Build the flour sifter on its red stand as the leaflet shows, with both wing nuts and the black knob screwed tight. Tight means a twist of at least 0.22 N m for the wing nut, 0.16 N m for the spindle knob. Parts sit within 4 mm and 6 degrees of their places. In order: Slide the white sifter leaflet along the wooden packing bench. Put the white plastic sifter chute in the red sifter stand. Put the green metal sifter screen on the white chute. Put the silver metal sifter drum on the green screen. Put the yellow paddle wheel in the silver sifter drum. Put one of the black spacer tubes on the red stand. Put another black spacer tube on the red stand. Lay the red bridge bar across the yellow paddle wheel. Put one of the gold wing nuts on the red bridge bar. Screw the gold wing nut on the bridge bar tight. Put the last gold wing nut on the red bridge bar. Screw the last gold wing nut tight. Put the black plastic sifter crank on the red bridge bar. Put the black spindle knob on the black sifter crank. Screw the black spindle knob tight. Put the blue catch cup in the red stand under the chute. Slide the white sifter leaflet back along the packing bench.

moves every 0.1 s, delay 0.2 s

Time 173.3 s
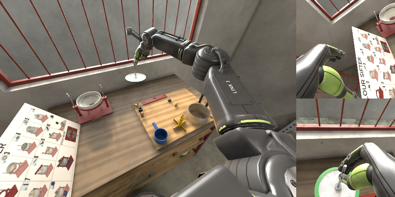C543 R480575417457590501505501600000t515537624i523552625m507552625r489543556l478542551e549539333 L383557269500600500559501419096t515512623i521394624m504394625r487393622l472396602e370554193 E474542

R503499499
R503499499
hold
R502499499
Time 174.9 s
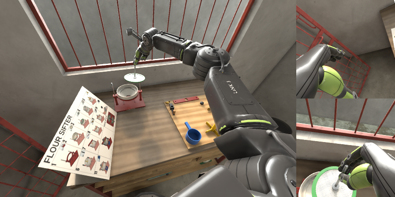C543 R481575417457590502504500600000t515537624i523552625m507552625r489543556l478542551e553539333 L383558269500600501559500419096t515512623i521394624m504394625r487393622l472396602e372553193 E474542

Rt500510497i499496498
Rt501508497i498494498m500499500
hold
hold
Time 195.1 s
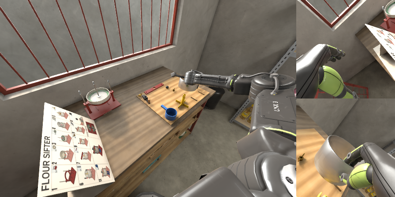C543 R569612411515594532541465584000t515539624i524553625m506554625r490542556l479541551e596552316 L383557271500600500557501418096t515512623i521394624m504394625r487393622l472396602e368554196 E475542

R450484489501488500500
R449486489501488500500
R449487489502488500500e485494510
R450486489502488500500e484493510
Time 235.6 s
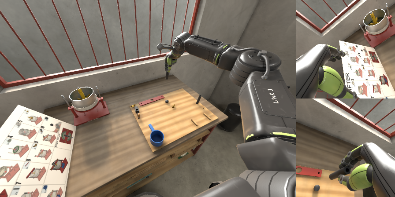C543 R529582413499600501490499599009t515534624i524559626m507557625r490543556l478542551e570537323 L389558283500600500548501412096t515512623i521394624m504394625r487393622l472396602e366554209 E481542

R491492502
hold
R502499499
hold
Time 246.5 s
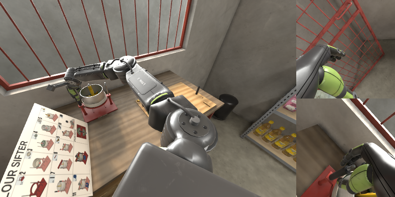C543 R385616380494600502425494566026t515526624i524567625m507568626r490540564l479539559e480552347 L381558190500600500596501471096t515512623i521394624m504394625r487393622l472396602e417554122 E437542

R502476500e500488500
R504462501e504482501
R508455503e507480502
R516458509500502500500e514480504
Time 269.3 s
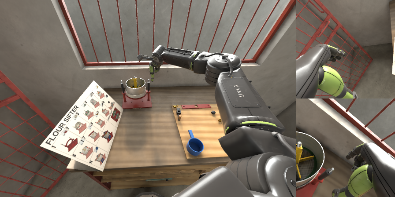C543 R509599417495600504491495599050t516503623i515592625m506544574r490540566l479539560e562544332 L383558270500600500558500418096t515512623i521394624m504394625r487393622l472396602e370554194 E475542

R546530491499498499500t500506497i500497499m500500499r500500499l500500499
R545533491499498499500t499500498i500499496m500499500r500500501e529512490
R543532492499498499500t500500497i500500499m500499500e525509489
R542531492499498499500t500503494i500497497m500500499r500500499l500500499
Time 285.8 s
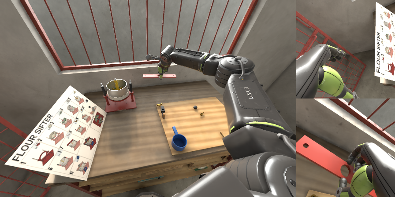C543 R519598415497600500500500600021t517522607i517570608m506545563r490543556l478541551e568545330 L383557270500600500558501418096t515512623i521394624m504394625r487393622l472396602e369554194 E475542

R491491501
hold
hold
hold
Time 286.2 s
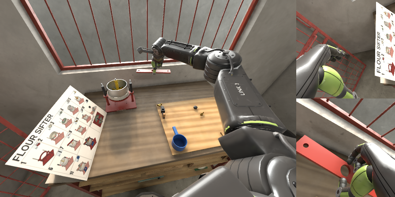C543 R510591417497600501503500600021t517522607i517570608m506545563r490543556l478541551e560541332 L384558270500600500558501418096t515512623i521394624m504394625r487393622l472396602e369554194 E475542

hold
hold
hold
hold
R502498499
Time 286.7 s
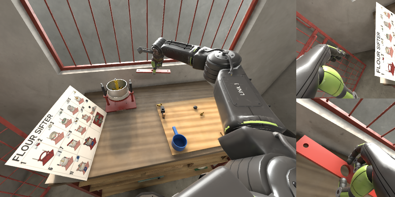C543 R510591417496600501503499600021t517522607i517570608m506545563r490543556l478541551e559541332 L383557270500600500558501418096t515512623i521394624m504394625r487393622l472396602e369554194 E475542

hold
hold
hold
B501502505
B503507518
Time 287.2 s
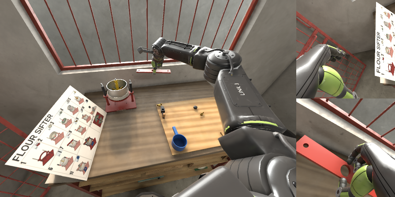C543 R511591417496600501503499600021t517522607i517570608m506545563r490543556l478541551e560541332 L383557270500600500558501418096t515512623i521394624m504394625r487393622l472396602e369554194 E475542

B506513536
R496498497500500500500 B509519551
B510522560
B510522560
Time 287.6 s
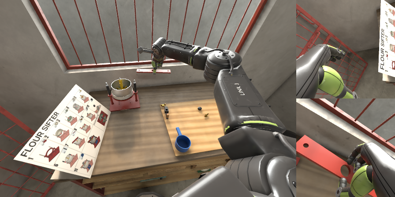C543 R510592417496600501503500600021t517522607i517570608m506545563r490543556l478541551e558541331 L383557270499600500558501418096t515512623i521394624m504394625r487393622l472396602e367554194 E475542

B509520553
B506515540
B503508522
hold
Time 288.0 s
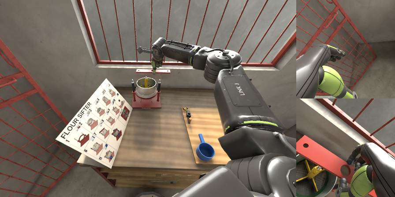C543 R511591417497600500503500600021t517522607i517570608m506545563r490543556l478541551e560541332 L384558270500600500558500418096t515512623i521394624m504394625r487393622l472396602e370553192 E475542

hold
hold
hold
Rt499506498i501492497
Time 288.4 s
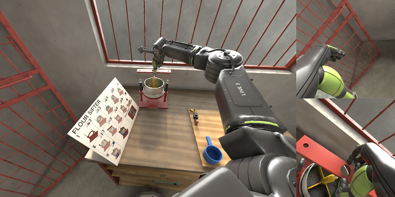C543 R511591417496600501503500600021t517522607i517570608m506545563r490543556l478541551e561541332 L384557270500600501558501418096t515512623i521394624m504394625r487393622l472396602e369554195 E475542

hold
hold
hold
hold
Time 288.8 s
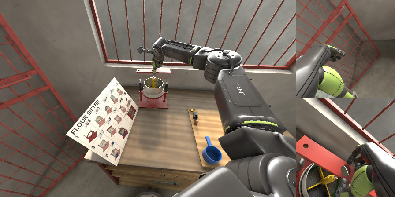C543 R510591417496600500503500600021t516522607i517570608m506545563r490543556l478541551e560541332 L383558270500600500558500418096t515512623i521394624m504394625r487393622l472396602e370554194 E475542

hold
R502501498
R502503497499501501500
R503507497
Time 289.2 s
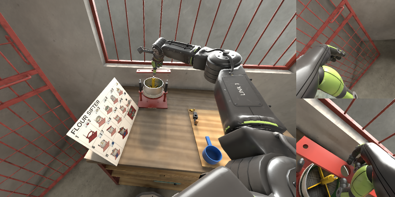C543 R510591417496600501503500600021t516522607i517570608m506545563r490543556l478541551e560542331 L383557270500600500558501418096t515512623i521394624m504394625r487393622l472396602e369554194 E475542

R503511498499501501500
R503515498
R502516499
R501517499
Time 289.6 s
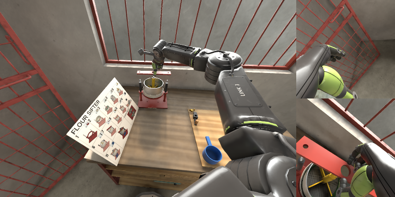C543 R511596416495600499504501600021t516522607i517570608m506545563r490543556l478541551e561544332 L383557270500600500558501418096t515512623i521394624m504394625r487393622l472396602e369554194 E475542

R501517499
R501513499
R501508499
R501503499
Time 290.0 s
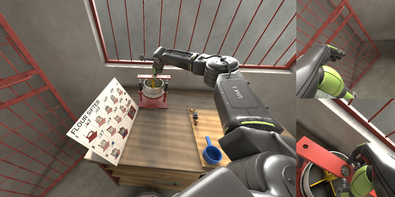C543 R511603416495600499504501600021t516522607i517570608m506545563r490543556l478541551e561547332 L383557270500600500558501418096t515512623i521394624m504394625r487393622l472396602e369554194 E475542

hold
hold
hold
R499499498
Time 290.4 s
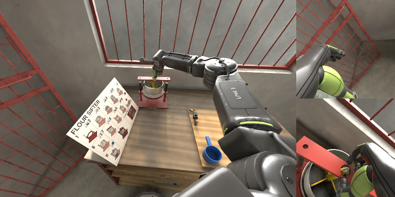C543 R512606417495600499504501600021t516522607i517570608m506545563r490543556l478541551e561548332 L383557270500600500558501418096t515512623i521394624m504394625r487393622l472396602e369554194 E475542

hold
R499499498
R500499498500501501500
R500501498
R501502499
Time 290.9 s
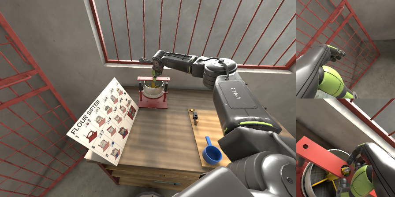C543 R511606416494600499505501600021t516522607i517570608m506545563r490543556l478541551e561548332 L383557270500600500558501418096t515512623i521394624m504394625r487393622l472396602e369554194 E475542

R501503499
R501502499
R501502499
R501502499
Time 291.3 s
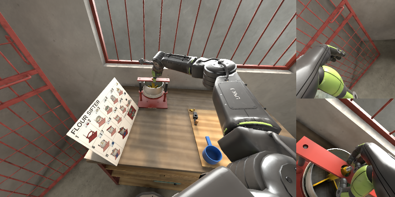C543 R511608416494600499505501600021t516522607i517570608m506545563r490543556l478541551e561549332 L383557270500600500558501418096t515512623i521394624m504394625r487393622l472396602e369554194 E475542

R501502499
R500501498
hold
R501499499
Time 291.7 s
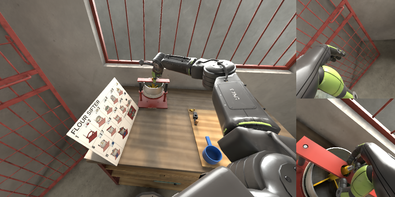C543 R511609416494600499505501600021t516522607i517570608m506545563r490543556l478541551e561550332 L383557270500600500558501418096t515512623i521394624m504394625r487393622l472396602e369554194 E475542

hold
hold
R501502499
R501506499
R501508499e496502501
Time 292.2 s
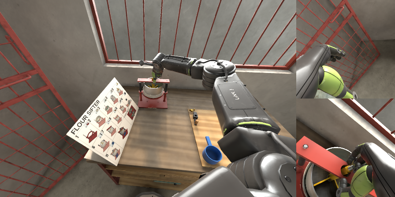C543 R511610416494600499505501600021t516522607i517570608m506545563r490543556l478541551e561550332 L383557270500600500558501418096t515512623i521394624m504394625r487393622l472396602e369554194 E475542

R501506499
hold
hold
hold
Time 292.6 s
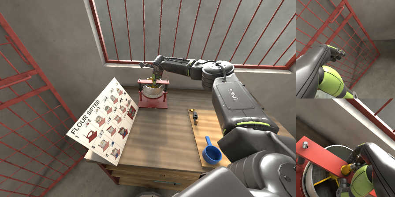C543 R511612417494600499505501600021t516522607i517570608m506545562r490543556l478541551e560551333 L383557270500600501558501418096t515512623i521394624m504394625r487393622l472396602e369554194 E475542

R500502500
hold
R499502499
R498502498500499499500
R499502497
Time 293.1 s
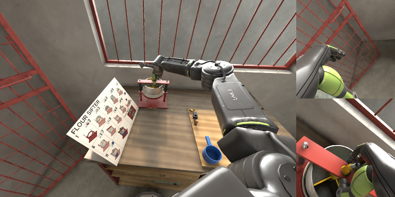C543 R511613417494600499505501600021t516522607i517570608m506545562r490543556l478541551e560551333 L383557270500600501558501418096t515512623i521394624m504394625r487393622l472396602e369554195 E475542

R501502496
R503501498500500500500
R503501499
R502501501
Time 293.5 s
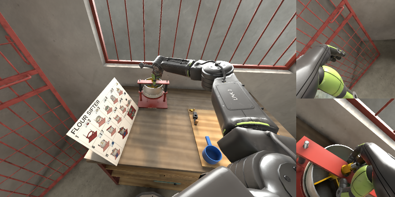C543 R511613416494600499504501600021t516522607i517570608m506545562r490543556l478541551e561551333 L383557270500600500558500418096t515512623i521394624m504394625r487393622l472396602e369554195 E475542

R500501501
hold
R501501498
hold
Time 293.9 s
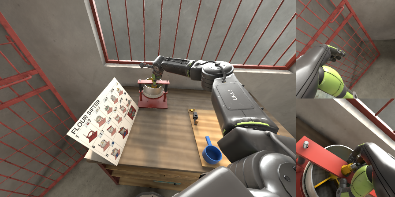C543 R511613417494600499505501600021t516522607i517570608m506545562r490543556l478541551e560551333 L383557270500600501558501418096t515512623i521394624m504394625r487393622l472396602e369554195 E475542

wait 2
Rt501505499i501494498
Rt500502499i500498499
Rt500499500i500501500
Rt499496500i499503500
Rt498494500i500505500
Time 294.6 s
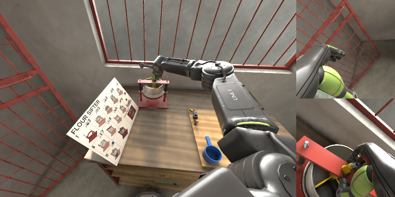C543 R511613417494600500505501600021t516522607i517571607m506545562r490543556l478541551e560551333 L383557270500600500558501418096t515512623i521394624m504394625r487393622l472396602e369554195 E475542

Rt499493502i499508500m500499505r500498504l500500503
Rt500497500i499505500r500499503l500499503
Rt501499500m500499510r500498507l501498506
Rm500500508r500499504l500499504
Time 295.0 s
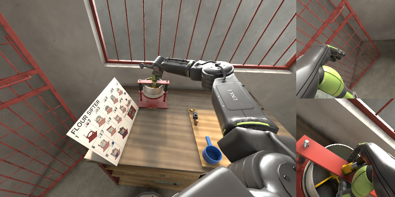C543 R511614416495600499505501600031t515515608i516578608m506544565r490542558l478541552e560551333 L383557270500600500558500418096t515512623i521394624m504394625r487393622l472396602e369554194 E475542

R500495499m500501508r500500504l500500503
R500490499m500500506r500500502l500500502
R501481499m500500501r500500502
R502473499
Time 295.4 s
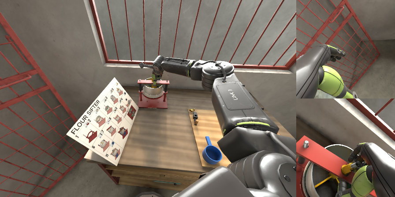C543 R511612416494600499505501600031t516515607i516578608m506544576r490541564l478540558e560550332 L383557270500600500558501418096t515512623i521394624m504394625r487393622l472396602e369554194 E475542

R501465499m500500497r500499501l500500501
R501462498r500499501e498483499
R501467499r500499501e497483498
R500476499l501499501e496489499
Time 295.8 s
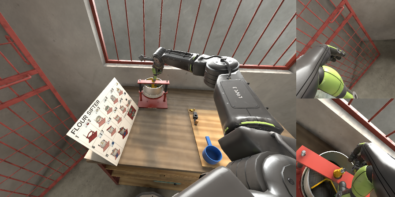C543 R511600416494600499505501600031t516515607i516578608m506544575r490541565l478540559e561547332 L383557270500600500558501418096t515512623i521394624m504394625r487393622l472396602e369554194 E475542

R500487499
hold
hold
hold
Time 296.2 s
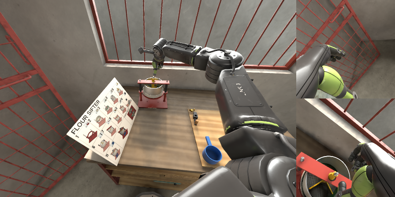C543 R511592416494600499505501600031t516515607i516578608m506544574r490540566l479539560e561542331 L383558270500600500558501418096t515512623i521394624m504394625r487393622l472396602e369554194 E475542

Rt501500501i500501502
Rt502496508i499506510
Rt503487515i498516516
Rt498478514i500521513
Rt499478507i501515506
Rt498487501i501509500
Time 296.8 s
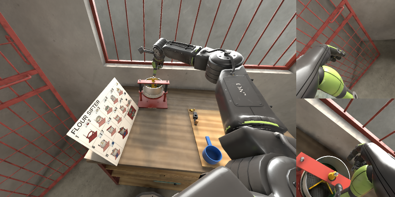C543 R511592416494600499505501600047t518506620i514592622m506544574r490540566l479539560e561542331 L383557270500600500558501418096t515512623i521394624m504394625r487393622l472396602e369554194 E475542

Rt499494499i500504499
hold
hold
R512499494500502500500t500512502i500488502
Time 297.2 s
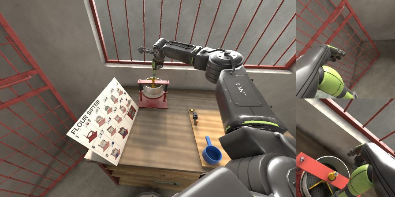C543 R511592416494600499505501600071t515488623i515605624m506544574r490540566l479539560e561542331 L383557270500600500558501418096t515512623i521394624m504394625r487393622l472396602e369554194 E475542

R523499489500505499500t500517502i500482502
R532500485500507499500t500515501i500484501
R536503483500508499500t500510500i500488500
R541508481500509499500t500510500i500489500
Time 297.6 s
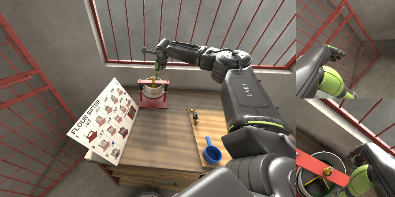C543 R519592412495600500511501599048t515503625i515589626m506544574r490540566l479539560e569541329 L383558270500600500558500418096t515512623i521394624m504394625r487393622l472396602e369554194 E475542

R545511479500510498500t500513500i500488500
R544513479500510498500i500488500
R540512481499510498500t500509500i500489500e528504485
R538512481499509499500t500509500i500494500e525503485
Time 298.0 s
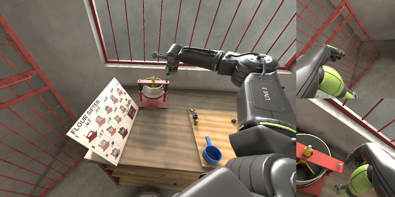C543 R537597404498600501525500597028t515516625i515575626m506544574r490540566l479539560e585543323 L383557270500600500558501418096t515512623i521394624m504394625r487393622l472396602e369554194 E475542

R537511482500508499500t500500499
R531510485500507498500t500505499i501492499m500500499r500501499l500500499
R522506489499505499500t500501500i500498500m500500501r500501500
R512503494499503499500t500507499i500495499m500500499r500500499
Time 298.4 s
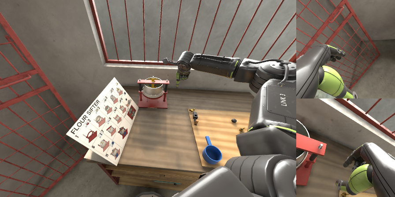C543 R552602397499600501537499593019t515521624i515567625m506544574r490540566l479539560e595545317 L383557270500600500558501418096t515512623i521394624m504394625r487393622l472396602e369554195 E475542

Rt500503500i500503500m500500501r500500501
R500499499500500500500i500502500l500500501
hold
B500500499
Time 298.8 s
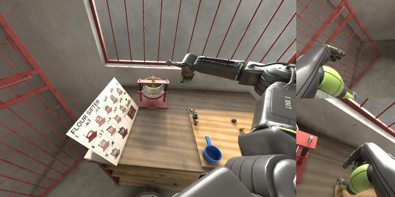C543 R555603396500600500539500592014t515526624i516566625m506544574r490540566l479539559e597545315 L383557270500600500558501418096t515512623i521394624m504394625r487393622l472396602e369554195 E475542

B498496489
B494491472
B490487457
B490486455
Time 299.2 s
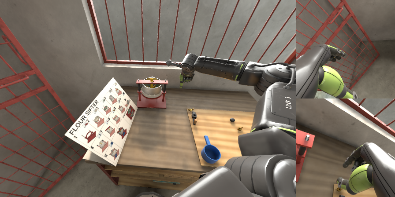C543 R556603396500600500539500592014t515526624i516567625m506544575r490540566l479539560e598545315 L384558270500600501558500418096t515512623i521394624m504394625r487393622l472396602e371554195 E475542

B493489466
B496495484
hold
hold
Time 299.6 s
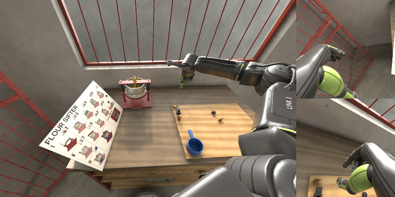C543 R555604396499600500539500592014t515526624i516567625m506544575r490540566l479539560e594546315 L383556270499600500558501418096t515512623i521394624m504394625r487393622l472396602e366554195 E475542

hold
hold
hold
hold
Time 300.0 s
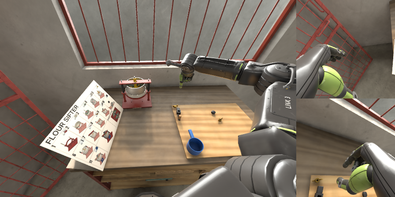C543 R555603396500600500539500592014t515526624i516567625m506544575r490540566l479539560e598545316 L383558270500600500558500418096t515512623i521394624m504394625r487393622l472396602e370554195 E475542

hold
hold
hold
R499510499
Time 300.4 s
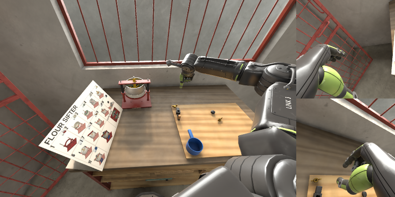C543 R555603396500600500539500592014t515526624i516567625m506544575r490540566l479539560e596545315 L383557270500600500558501418096t515512623i521394624m504394625r487393622l472396602e368554195 E475542

R500522500
R500536500
R499546501
R498550501e489512509
